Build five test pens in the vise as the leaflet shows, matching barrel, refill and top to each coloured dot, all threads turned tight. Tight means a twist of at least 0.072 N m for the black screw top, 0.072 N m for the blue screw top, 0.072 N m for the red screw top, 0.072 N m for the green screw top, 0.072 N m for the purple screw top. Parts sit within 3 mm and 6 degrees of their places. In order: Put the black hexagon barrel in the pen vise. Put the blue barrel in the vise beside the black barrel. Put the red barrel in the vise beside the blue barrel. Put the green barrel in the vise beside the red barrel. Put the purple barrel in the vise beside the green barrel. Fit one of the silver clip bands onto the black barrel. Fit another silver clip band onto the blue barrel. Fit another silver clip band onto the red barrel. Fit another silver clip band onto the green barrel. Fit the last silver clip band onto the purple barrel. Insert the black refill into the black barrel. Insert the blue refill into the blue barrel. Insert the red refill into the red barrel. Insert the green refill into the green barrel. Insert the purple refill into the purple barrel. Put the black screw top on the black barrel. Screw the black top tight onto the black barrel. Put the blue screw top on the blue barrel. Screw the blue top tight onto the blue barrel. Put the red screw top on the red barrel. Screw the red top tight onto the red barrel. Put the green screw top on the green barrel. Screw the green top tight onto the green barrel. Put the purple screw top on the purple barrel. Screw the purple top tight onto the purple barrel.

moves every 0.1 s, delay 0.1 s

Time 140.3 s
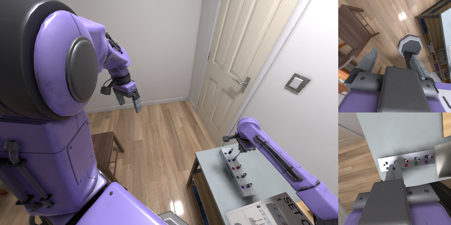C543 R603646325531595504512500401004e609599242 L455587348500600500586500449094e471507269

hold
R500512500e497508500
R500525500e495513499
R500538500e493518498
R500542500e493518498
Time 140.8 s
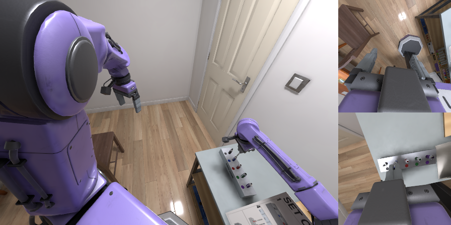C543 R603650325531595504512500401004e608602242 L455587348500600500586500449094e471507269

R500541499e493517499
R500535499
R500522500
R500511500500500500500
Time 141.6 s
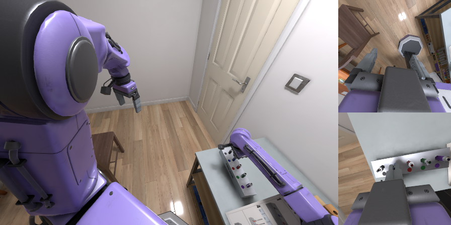C543 R603664325532595504512500401004e606607242 L455587348500600500586500449094e471507270

hold
R500501500500500500500
hold
hold
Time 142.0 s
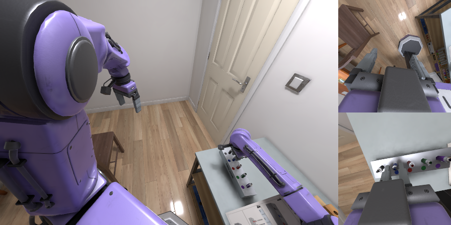C543 R602665325531595504512500401024e605607241 L455587348500600500586500449094e471507269

hold
hold
hold
Re503494501
Re507482503
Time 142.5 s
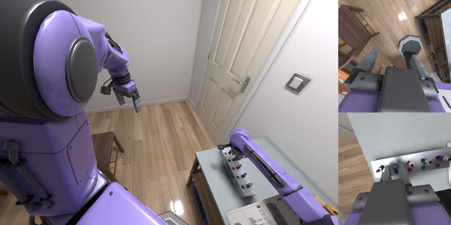C543 R602665325531595504512500401024e605607242 L455587348500600500586500449094e471507269

Re510471506
Re510464508
Re508461509
Re505461509
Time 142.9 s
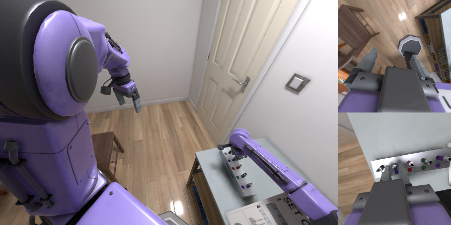C543 R602665325532595504512500401024e609596244 L455587348500600500586500449094e471507269

Re501460511
Re498461511
Re495461511
Re492462512
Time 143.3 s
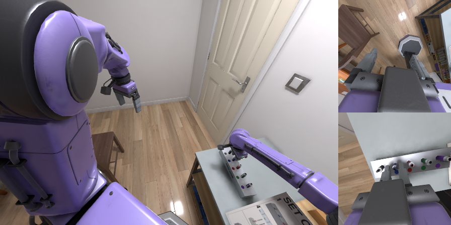C543 R602665325532595504512500401024e608583248 L455587348500600500586500449094e471507269

Re488463513 Le500500500
Re485466514
hold
hold
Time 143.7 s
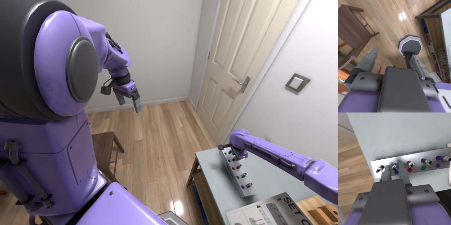C543 R602665325532595504512500401024e604572252 L455587348500600500586500449094e471507269

hold
hold
R505489497500499500500
R512479492500498500500
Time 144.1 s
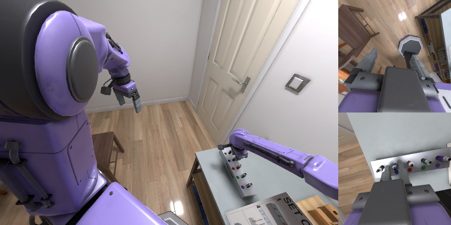C543 R602665325531595504512500401024e604571252 L455587348500600500586500449094e471507269

R527475483500494500500
R540482473500491500500
R551491467500489500500e534490457
R555497464500488501500e534496453
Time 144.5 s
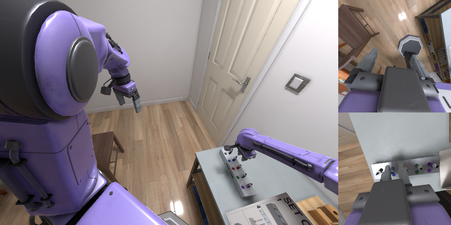C543 R612658319531595506519500402024e613565242 L455587348500600500586500449094e471507269

R557499464500488501500e532502451
R557499464499487500500e528504451
R556500464499487500500
R555500463499487500500
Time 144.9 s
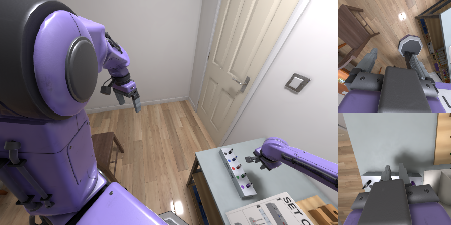C543 R630657307529595510533500406024e622566226 L455587348500600500586500449094e471507269

R554500461500487500500
R553500459500487500500e514507451
R550500457500487500500e512511449
R547501454500486500500
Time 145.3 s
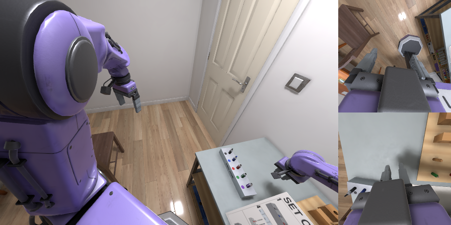C543 R648657294527595515547500412024e628568209 L455587348500600500586500449094e471507269

R544501451500485499500
R542502449500484499500
R540501447500484499500
R539501446500484500500
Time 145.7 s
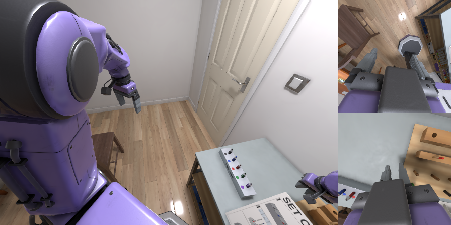C543 R663658278524595519562500421024e629572192 L455587348500600500586500449094e471507270

R538501446500484500500
R536501449500485500500
R530502456499487500500
R522501467499490500500
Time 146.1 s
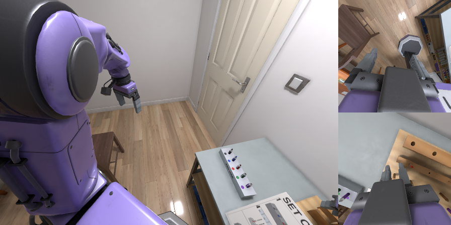C543 R676659260521595524575500434024e627575178 L455587348500600500586500449094e471507270

R513501481
R506500491
hold
hold
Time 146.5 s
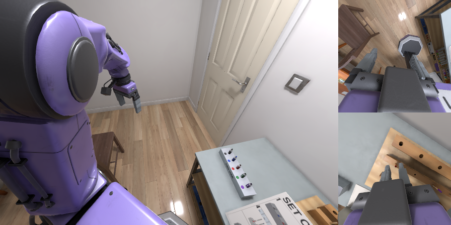C543 R680659254519595524579500439024e626576176 L455587348500600500586500449094e471507270

hold
R500507501e501503501
R500513501
R500518500
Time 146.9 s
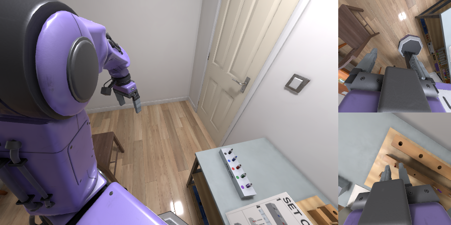C543 R680660254519595524579500439024e626576176 L455587348500600500586500449094e471507270

R500516501
R500511500
hold
hold
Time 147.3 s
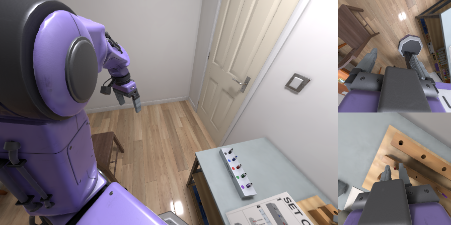C543 R680665254519595524579500439024e627576178 L455587348500600500586500449094e471507269

hold
R500500500500499500476
hold
hold
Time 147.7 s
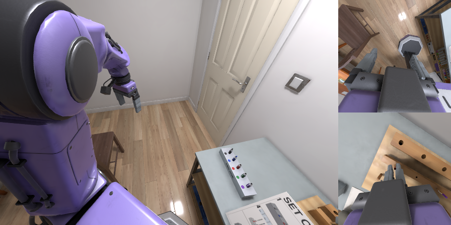C543 R681665254519595524580500439004e627576178 L455587348500600500586500449094e471507269

hold
R500498500
R500487500
R500474500
R500461500
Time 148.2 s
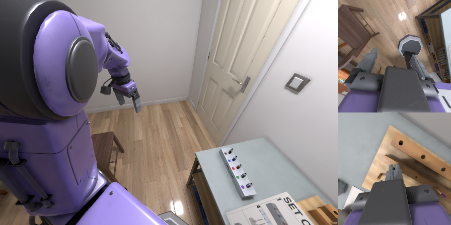C543 R680661254519595524580500440004e626576177 L455587348500600500586500449094e471507269

R499454500
R496450503500501500500
R492451506
R481456515
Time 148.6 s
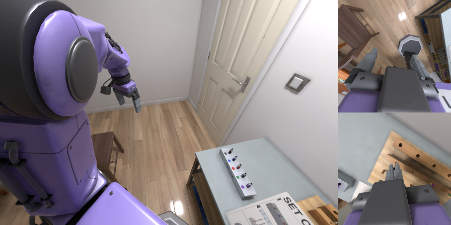C543 R679644255519595525579500439004e625575172 L455587348500600500586500449094e471507270

R469465524500501500500
R456478534
R449489540500502500500
R445496543
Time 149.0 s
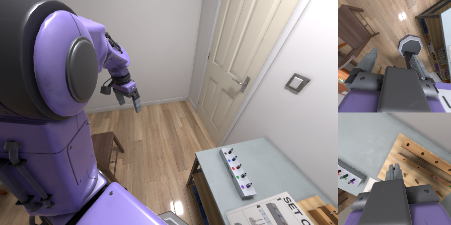C543 R667636264520595524578499438004e625573173 L455587348500600500586500449094e471507270

R444499544500502501500e508489528
R444500543500502501500
R444501543500502501500
R444501543501502500500
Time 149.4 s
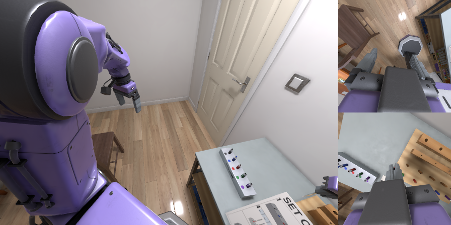C543 R649637278520595523577500436004e627570183 L455587348500600500586500449094e471507270

R444500543501502500500
R443500543501502500500
R443500543500502500500e497484552
R443500543500502500500e494486554
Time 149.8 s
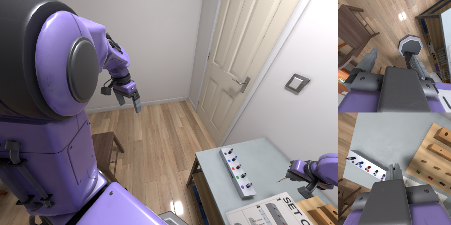C543 R630637293521595523575500434004e628563199 L455587348500600500586500449094e471507270

R444500543e490488556
R445499543501502501500e486488556
R447501541e483490554
R457506532e484495545
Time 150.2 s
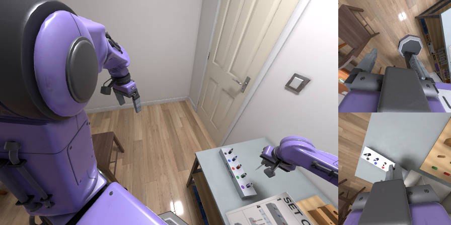C543 R612637307521595523573500432004e624559218 L455587348500600500586500449094e471507269

R470511523500501500500e488500532
R484511512
hold
hold
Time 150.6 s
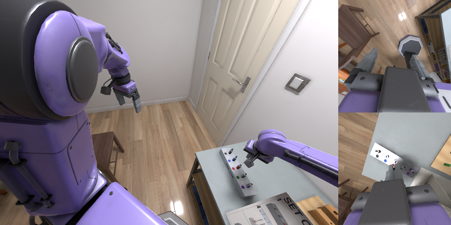C543 R604640313522595522573500431004e621559227 L455587348500600500586500449094e471507269

hold
hold
hold
R500506500
R501511500
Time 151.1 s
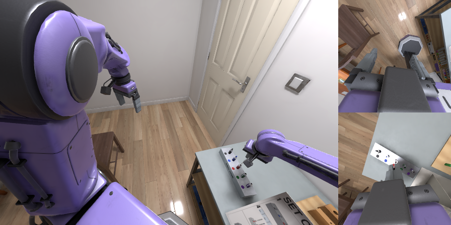C543 R604640313521595522573500431004e621559227 L455587348500600500586500449094e471507269

R501516499
R501515500
R500510500
hold
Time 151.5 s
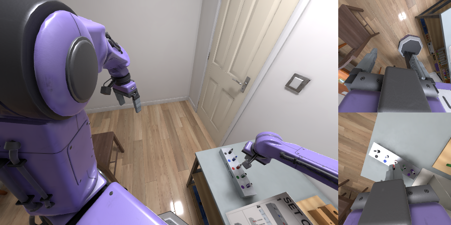C543 R604645313521595522573500431004e620561228 L455587348500600500586500449094e471507269

hold
hold
hold
R500512500
R500525500
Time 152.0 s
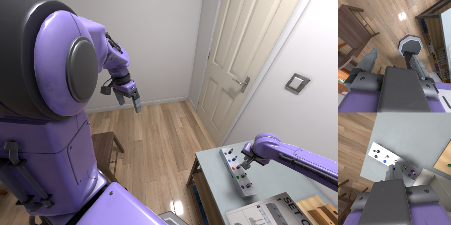C543 R604645313521595522573500431004e620561229 L455587348500600500586500449094e471507269

R500539500e500520508
R500542500
R500541500
R500534500
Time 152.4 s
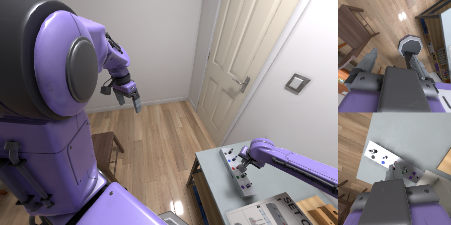C543 R604657313521595522573499431004e620568232 L455587348500600500586500449094e471507269

R500522500
hold
hold
hold
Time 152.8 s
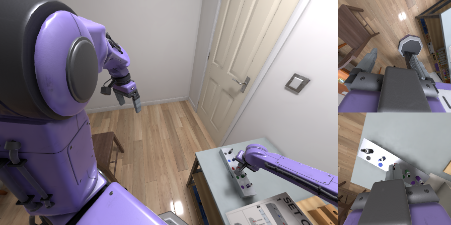C543 R604664313522595523573500431004e619570234 L455587348500600500586500449094e471507270

hold
R500501499500500500519
hold
hold
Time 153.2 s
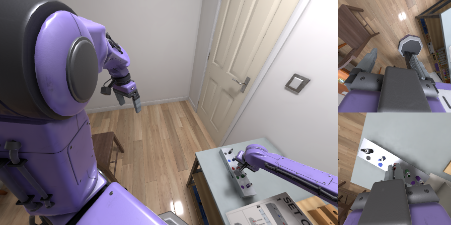C543 R604665313522595523573500431023e619570233 L455587348500600500586500449094e471507269

R500500500
R500497500
R500486500
R500470500e503489492
